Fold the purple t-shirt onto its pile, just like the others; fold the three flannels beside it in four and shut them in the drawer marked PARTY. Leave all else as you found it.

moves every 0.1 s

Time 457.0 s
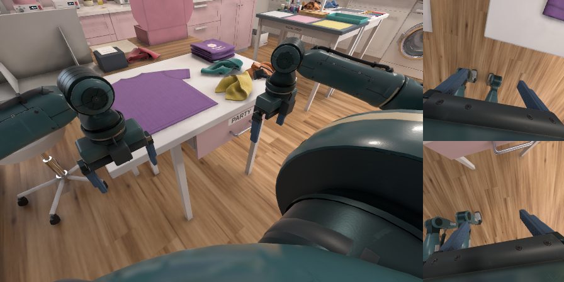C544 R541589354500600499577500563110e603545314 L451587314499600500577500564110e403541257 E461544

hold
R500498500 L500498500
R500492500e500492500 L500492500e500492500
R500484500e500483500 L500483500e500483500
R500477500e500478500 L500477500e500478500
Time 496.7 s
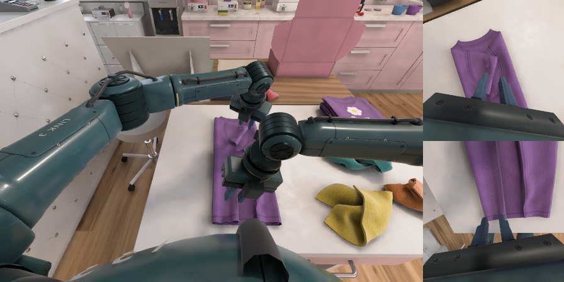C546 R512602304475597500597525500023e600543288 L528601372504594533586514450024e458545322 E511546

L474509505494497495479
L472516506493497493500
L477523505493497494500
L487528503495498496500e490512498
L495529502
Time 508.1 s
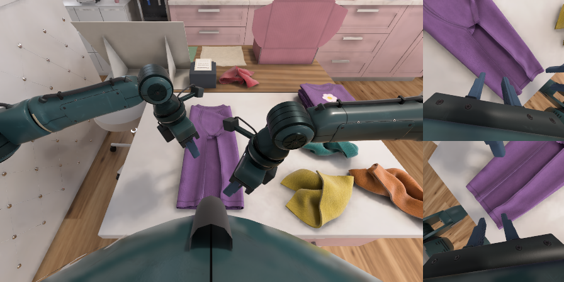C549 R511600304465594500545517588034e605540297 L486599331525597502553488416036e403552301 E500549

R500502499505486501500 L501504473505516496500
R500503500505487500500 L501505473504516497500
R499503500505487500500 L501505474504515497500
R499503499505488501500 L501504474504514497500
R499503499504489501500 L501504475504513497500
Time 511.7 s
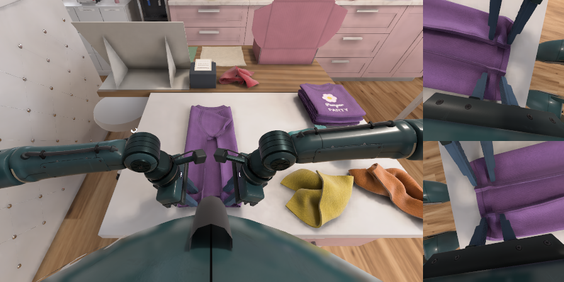C549 R510618305462593499499500600028e603548297 L487617305538593501501501400028e393563289 E500549

hold
hold
R501503500500500500496 L499504500499500501496
hold
hold
hold
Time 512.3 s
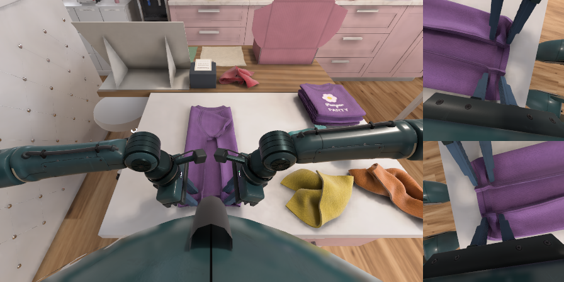C549 R510618305462592500499500600024e603548297 L487617305538593500501500400024e393563289 E500549

R501503501500500499494 L500503501500500500494
hold
L499504500
hold
R500503500500500500494 L499503500500500501494
hold
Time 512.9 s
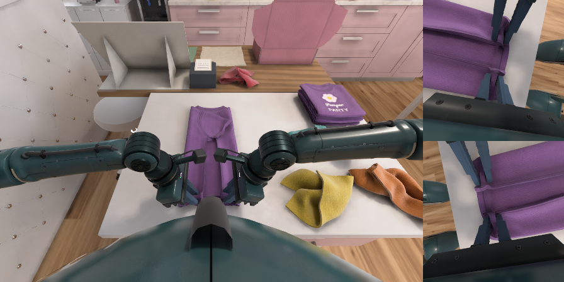C549 R510618305462593500499500600014e603548297 L487617305538593501501500400014e393563289 E500549

hold
hold
R501503500500500499493 L500504500500500500493
R501503500500500499493 L500504500500500500493
hold
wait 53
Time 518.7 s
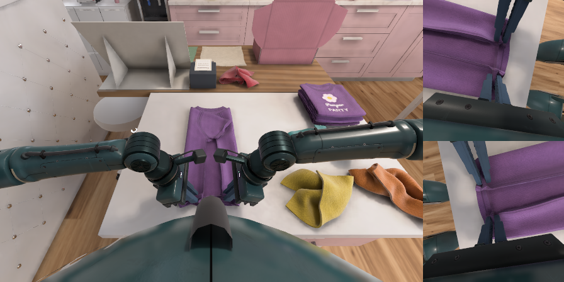C549 R510618305462593500499499600006e603548297 L487617305538592501501501400008e393563289 E500549

R501495498 L499496498
R501487496 L499488495
R500480494 L500480494
R500477493 L500476493
R500478494 L500478494
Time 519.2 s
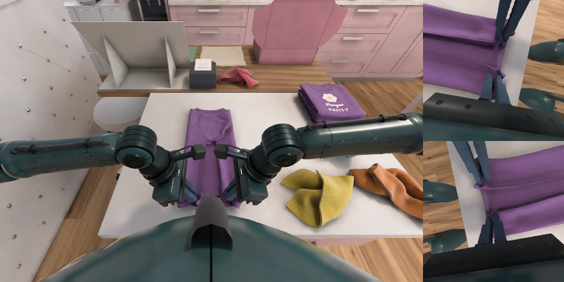C549 R510610303463593500499500600005e604545297 L487609303538593501501501400007e393560290 E500549

R500481495 L500482496
R500490497 L500490497
R500497499
L501500500
hold
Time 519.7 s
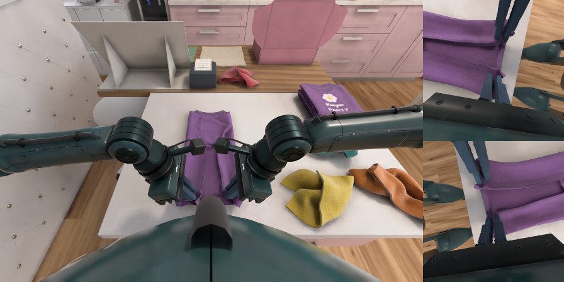C549 R510605301463593500499500600005e605542297 L487604301538593501501500400007e392558291 E500549

L500500500
R500499499 L500499499
R500494495 L500493495
R501487491 L500487491
R501481488 L499481488
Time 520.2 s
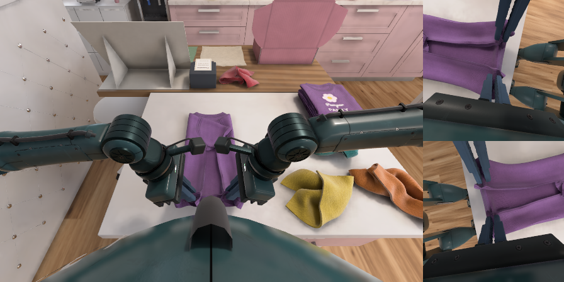C549 R510601299463593500499500600005e605541297 L487600299538593501501501400007e392557291 E500549

R500476488 L500476487
R500473489e500482501 L500473489
R500471491 L500471492499500501500e503481509
R500471493 L500470494e504480509
R500472495 L501472495
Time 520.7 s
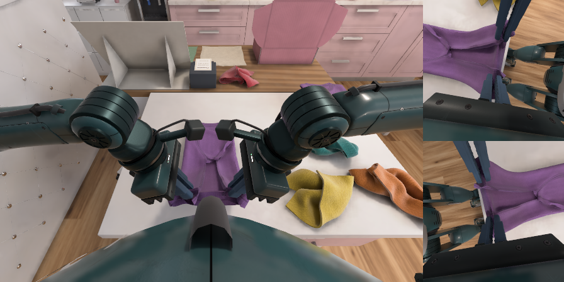C549 R510585294463593500499500600005e606532296 L487584294537593500501500400007e393549295 E500549

R500477496 L500477497
R500481498 L500480499
R500489499 L500488500
hold
hold
hold
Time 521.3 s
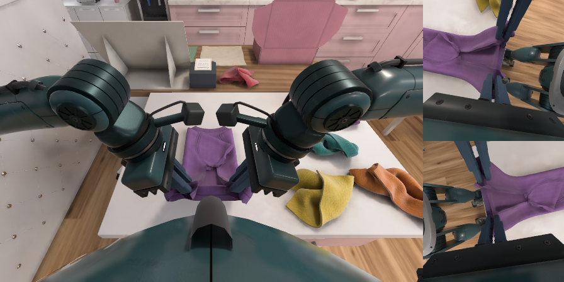C549 R510578293463593499499500600005e606527296 L487577293537593500501500400007e394544296 E500549

hold
R500499508499500500500 L500500507
R500499516498500500500 L500499516498500500500
R500499521498500500500 L500499521497500500500
R500499524497500500500 L500499523497500500500
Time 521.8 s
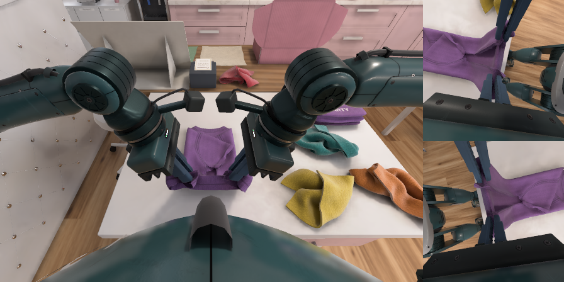C549 R510578300463593497499503600005e606528296 L487577300537593497501497400007e394545296 E500549

R499499526497500500500 L500500526498500500500
R499500528497500500500 L500500529497500499500
R500501530497500500500 L500501531496500499500
R500502533496500500500 L500502533496500500500
R499504535496500500500e489502508 L500505534497500500500
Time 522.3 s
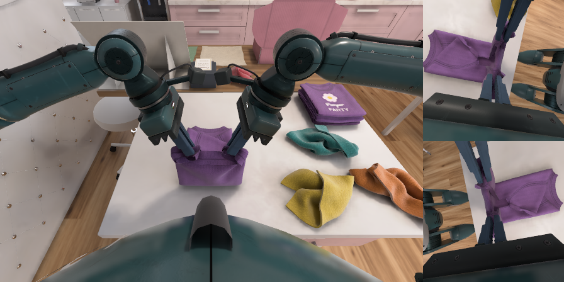C549 R510578315463592491499509600005e603531299 L487577315538592492501491400007e397546298 E500549

R499507536496500500500e487502509 L500508536496500500500
R499509536496500500500 L500510536496500500500e513502508
R500512535495500500500 L500512536496499500500e514502508
R500515535496501500500 L500515535496499500500e515503508
R500518533496501500500 L500518533496500500500
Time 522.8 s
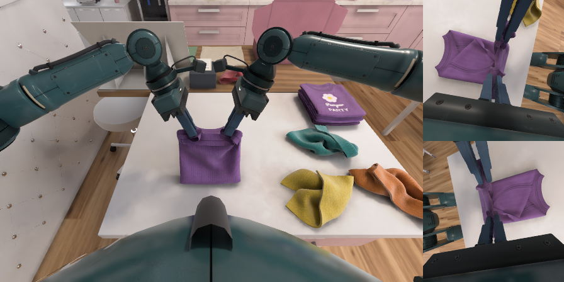C549 R510584334463591483499518598005e594534304 L487584334538591484501482402007e405548303 E500549

R499520531496500500500 L500520531497500500500
R499522530496500500500 L500523530497500500500
R499523527497500500500 L499524527497500500500
R500524525497500500500 L500524525497500500500
R500523522498501500500 L500523522498499501500
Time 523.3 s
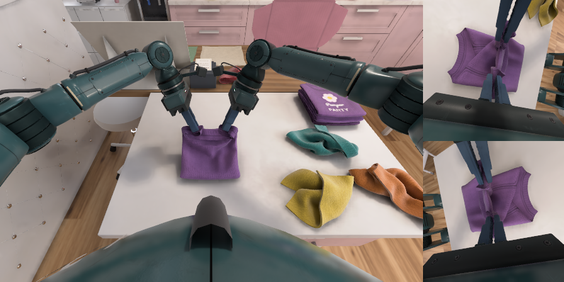C549 R509598351463589475498526597005e582542309 L487597351538589476500474403007e416552307 E500549

R499523519498501500500 L500523519499499501500
R499522517 L500522516499500500500
R500520514499500500500 L500521514498500500500
R500519511499500500500 L500518512
R500516509499500500500 L500516509
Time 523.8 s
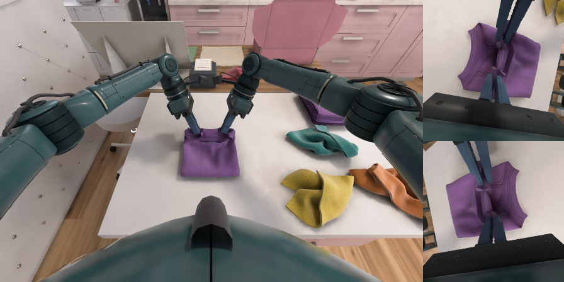C549 R509609359462589473499529596005e571548311 L487608358537589474501471404007e426555309 E500549

R500509505 L500509505500500500500
L500503501
R500500500
hold
R500500500500500499512 L500500501500499500510
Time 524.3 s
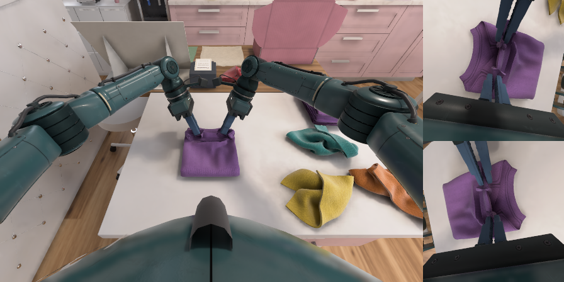C549 R509610359463589473499529596005e569549311 L487610359538589473501471404007e428556309 E500549

R500500502 L500500502
R500499503500500500523 L500499503500500500519
R500498504501500501500 L500498504501501500500
R500498505502500500500 L500497504502500500500
R500498505502500500500 L500497504502500500500
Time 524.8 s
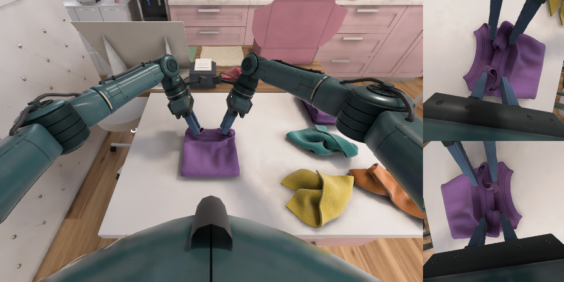C549 R509610361463589474499527596030e568549312 L487609361538589475501473404030e429555310 E500549

R499496504503500500500 L500496505503500500500
R500487504505500500500e510489500 L501488505505500500500
R501479503507500500494 L500479503507500500495e485489500
R500476497510500500500 L499476497510500500500e474488497
R500479489511500500495 L500479489511500500495
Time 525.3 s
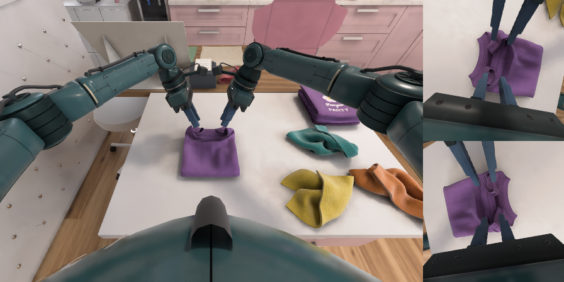C549 R509601362463592486499514599020e575543311 L487600361537592487501486401021e423551309 E500549

R501484480510500500500 L500485480509500500500
R501490476507500500500 L500490475507500500500
R500496483504500501500 L500496483504500500500
L500499493
hold
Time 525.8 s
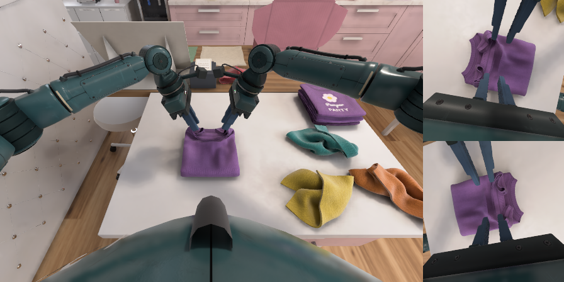C549 R509597354462592495499505600019e587540307 L487597354537593496501495400020e411551305 E500549

R499500500499500500500
hold
R500501498500500500490 L500501499500500500490
R501506491502500500500 L500506491501500500500
R501513483503500500480 L500513483503500500484
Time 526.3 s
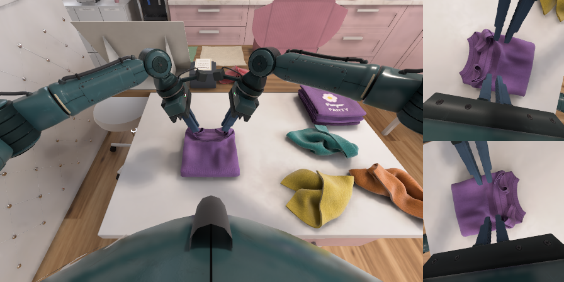C549 R509598352462593496499504600011e588540307 L487598352537593496501495400010e410551304 E500549

R500521482503500500500 L500520481504500500500
R500527485503500500500e507507496 L500526485503500500500
R500527491 L500527492
R500524497 L500524497
R500515503 L500515502
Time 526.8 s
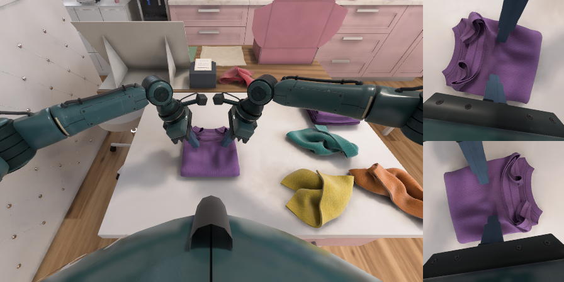C549 R509612346462593499499500600000e591545305 L487611346537593500501500400000e406558301 E500549

R500504507 L501504507
R500499509 L500499510
R500498511 L500498511
R500498513 L500498513
R500497514 L500497514
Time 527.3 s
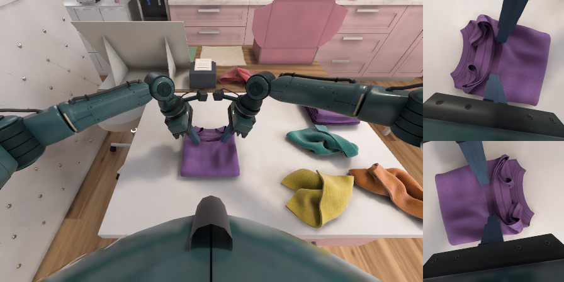C549 R509612352462593499499500600000e588546306 L487611352537593500501499400000e410558302 E500549

R500496515 L500496515
R500495516 L500496516501500500500
R499497516 L500497516
R500499516501500500500 L499499516501500500500e508495505
R500501516502500500500 L500501517502500500500e509495505
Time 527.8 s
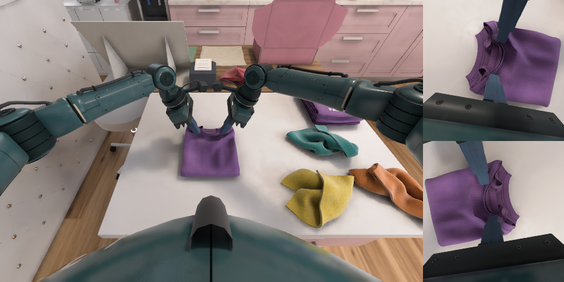C549 R509610361462593500499499600000e583546308 L487609360537593501501501400000e414556305 E500549

R500503517503500500500 L500503517503500500500
R499504516503500500500 L500504516
R500505515 L500504515502500500500
R500504513502500500500 L500504513503500500500
R500504511503500500500 L500504512503499500500
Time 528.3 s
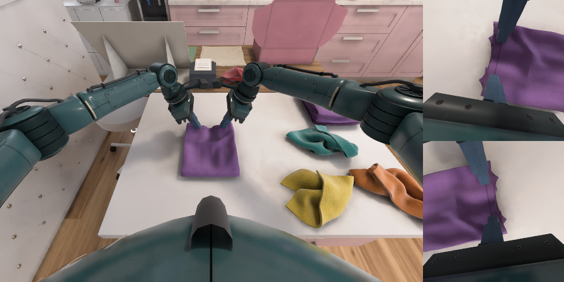C549 R509612369462593504499495600000e578548310 L487612368537593505500505400000e419556307 E500549

R500504510 L499504510502499500500
R500502509501501500500 L500501508502500500500
R500492508502501500500 L500493507
R499482505502500500510 L500482506501500500510
R500476500500499500508e503484502 L500476501500500500508
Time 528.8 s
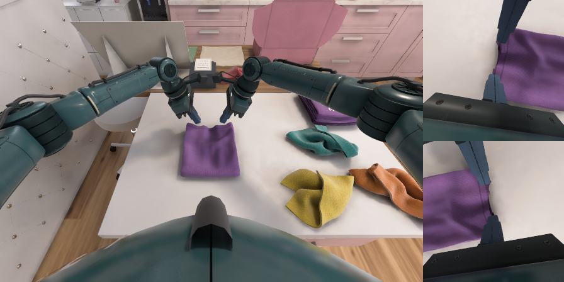C549 R509608372462592507499492600003e576547310 L487607372537592507501508400004e422555308 E500549

R500474495498500500515 L500474495498500500515
R501474487496500500500 L500474486497500500500
R501476478495500500514 L500476478496500500514
R500481475496500500500 L500481475495500500500
R500486475497500500500 L500486475496500500500e485492496
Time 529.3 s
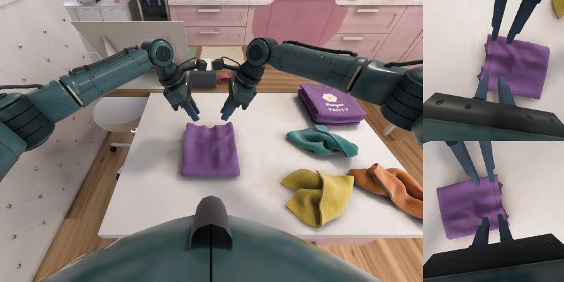C549 R509596363462593501499499600020e582540309 L487595363537593502501501400020e416550307 E500549

R501493484 L500493484e491495498
hold
hold
hold
hold
hold
